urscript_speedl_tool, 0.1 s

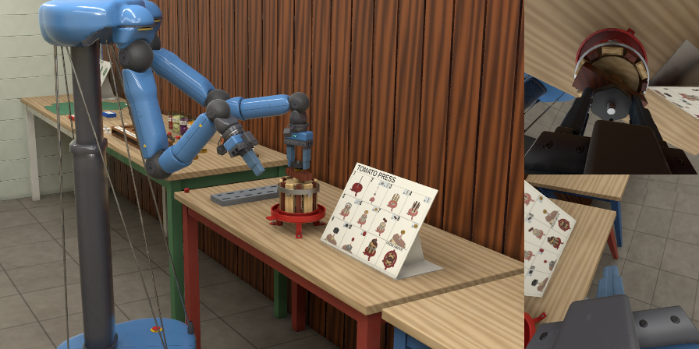R -12 580 2324, 55 75 -37, -56 0 -83, 0. L 128 670 2772, 0 100 -1, 77 -1 -63, 57. Base. Camera 1673, 0 25 97, 100 0 0

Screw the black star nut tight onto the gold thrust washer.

speedl(in_tool([0.000, 0.000, 0.000, 0.00, 0.00, 0.00]), a=5) # right
rq_move(255) # right
speedl(in_tool([0.000, 0.000, 0.000, 0.01, -0.02, 2.03]), a=5) # left
rq_move(128) # left
set_base([0.000, 0.000, 0.00])
